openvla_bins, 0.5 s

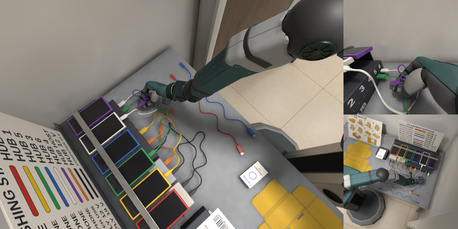R -116 -51 733, -60 58 55, -51 -81 29, 5, tips 15 31 125, 16 58 126, 6 44 67. Base. Camera 719, -5 -31 -95

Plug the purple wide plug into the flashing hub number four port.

128 128 128 128 128 128 0 128 128 128 128 128 128 128 128 128 128 128 128
